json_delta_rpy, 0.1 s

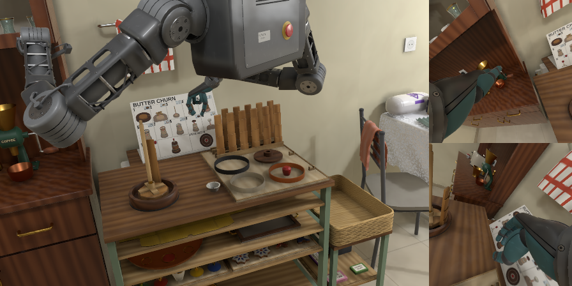R 464 -236 260, 7 4 -100, 92 38 8, 24, tips 15 27 124, 23 66 125, 6 66 125, -10 40 66. L 543 339 458, 0 -1 -100, -98 17 0, 28, tips 55 -104 74, 26 -143 97, 4 -150 106, -17 -142 101. Base. Camera -644 834 749, 64 -67 -38, -74 -66 -8

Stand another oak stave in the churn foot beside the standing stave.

{"right": {"position": {"x": -1.7, "y": -16.4, "z": -0.6}, "rotation": {"roll": -0.2, "pitch": 0.0, "yaw": -7.8}}}
